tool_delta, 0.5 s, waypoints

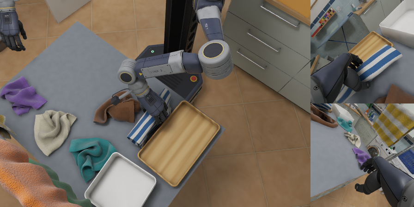R -577 986 685, 1 99 -14, 6 -14 -99, 50, tips 15 15 125, 21 79 125, 4 79 126, -12 80 122, -27 82 109. L -13 1019 356, 2 100 -2, -74 3 67, 52, tips 16 -11 124, 21 -78 125, 4 -77 126, -13 -74 122, -28 -73 110. Base. Camera 1099, 0 93 37, 100 0 0

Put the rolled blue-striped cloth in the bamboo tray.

R500500500500500500499t500500500i500500501m500500500r500500500l500499500 L498476514500500500486t500480497i500511498m500505499r500503500l500499500 B500500500
